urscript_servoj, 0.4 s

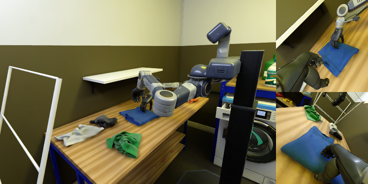R joints 12 65 -72 55 94 -59 -55, 566 55 831, 2 12 -99, 12 99 12, 62, tips 15 8 125, 21 86 125, 4 85 125, -13 86 122, -28 89 109. L joints 79 88 -77 111 90 -65 7, 455 271 999, 0 -3 -100, -91 42 -1, 50, tips 15 -14 124, 21 -79 125, 4 -79 125, -12 -80 121, -28 -82 109. Torso joints 532. Base. Camera -182 1013 1354, 64 -72 -28, -75 -66 -3
servoj([0.2174, 1.1299, -1.2605, 0.9589, 1.6391, -1.0326, -0.9530]) # right
rq_move(89) # right
set_thumb([0.015, 0.008, 0.125]) # right
set_index([0.021, 0.086, 0.125]) # right
set_middle([0.004, 0.085, 0.125]) # right
set_ring([-0.013, 0.086, 0.122]) # right
set_little([-0.028, 0.089, 0.109]) # right
servoj([1.3851, 1.5358, -1.3359, 1.9360, 1.5654, -1.1423, 0.1307]) # left
rq_move(121) # left
set_thumb([0.015, -0.014, 0.124]) # left
set_index([0.021, -0.079, 0.125]) # left
set_middle([0.004, -0.079, 0.125]) # left
set_ring([-0.012, -0.080, 0.121]) # left
set_little([-0.028, -0.082, 0.109]) # left
set_torso([0.532])
set_base([0.000, 0.000, 0.0000])

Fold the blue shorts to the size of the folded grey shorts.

servoj([0.2069, 1.1050, -1.2561, 0.9307, 1.6350, -1.0188, -0.9847]) # right
rq_move(88) # right
servoj([1.3840, 1.5356, -1.3365, 1.9343, 1.5654, -1.1422, 0.1300]) # left
rq_move(122) # left
set_index([0.021, -0.080, 0.125]) # left
set_middle([0.004, -0.080, 0.125]) # left
set_ring([-0.012, -0.079, 0.121]) # left
set_base([0.000, 0.000, -0.0001])
